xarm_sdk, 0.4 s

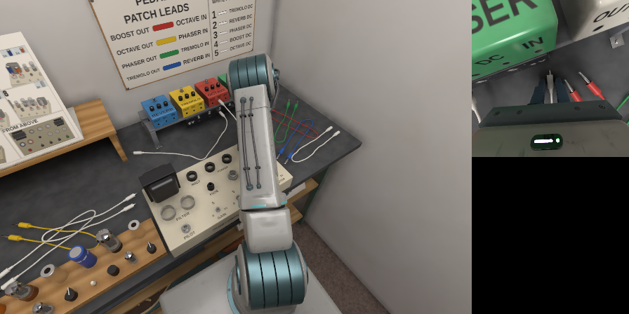R 671 -364 15, 34 -7 -94, -20 -98 0, 20. Base. Head -30 50. Camera -10 112 666, 56 -32 -76, -50 -87 0
arm.set_servo_cartesian([671.1, -363.7, 14.7, 180.0, -20.4, -11.4])
arm.set_gripper_position(158)
base.move(0.0, 0.0, 0.0)
head.move(-29.9, 49.6)

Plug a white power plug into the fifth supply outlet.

arm.set_servo_cartesian([671.2, -363.7, 12.7, 180.1, -20.0, -11.4])
arm.set_gripper_position(4)
base.move(-0.1, 0.0, 0.0)
